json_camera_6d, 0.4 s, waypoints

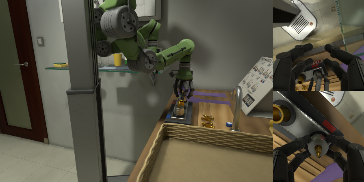R 255 25 937, 1 97 26, -39 -23 89, 30, tips 19 -23 145, 18 23 146, -18 23 146, -18 -24 146. L 96 -117 1033, 1 97 26, 64 -21 74, 24, tips 18 20 147, 18 -20 147, -18 -20 147, -18 20 147. Base. Camera 345, -1 -97 -26
{"right": {"position": [0.255, 0.025, 0.937], "rotation": [-0.923, 0.110, -0.370, -0.386, -0.234, 0.892], "gripper": 0.030, "thumb": [0.019, -0.023, 0.145], "index": [0.018, 0.023, 0.146], "middle": [-0.018, 0.023, 0.146], "ring": [-0.018, -0.024, 0.146]}, "left": {"position": [0.096, -0.117, 1.033], "rotation": [-0.767, -0.156, 0.622, 0.642, -0.207, 0.739], "gripper": 0.024, "thumb": [0.018, 0.020, 0.147], "index": [0.018, -0.020, 0.147], "middle": [-0.018, -0.020, 0.147], "ring": [-0.018, 0.020, 0.147]}, "base": [0.000, 0.000, 0.000]}

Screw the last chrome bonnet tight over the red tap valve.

{"right": {"position": [0.255, 0.025, 0.937], "rotation": [-0.264, 0.249, -0.932, -0.964, -0.057, 0.258], "gripper": 0.033, "thumb": [0.018, -0.025, 0.147], "index": [0.018, 0.024, 0.147], "middle": [-0.018, 0.025, 0.147], "ring": [-0.018, -0.025, 0.147]}, "left": {"position": [0.096, -0.117, 1.033], "rotation": [-0.767, -0.157, 0.622, 0.642, -0.206, 0.739], "gripper": 0.024, "thumb": [0.018, 0.020, 0.147], "index": [0.018, -0.020, 0.147], "middle": [-0.018, -0.020, 0.147], "ring": [-0.018, 0.020, 0.147]}, "base": [0.000, 0.000, 0.000]}
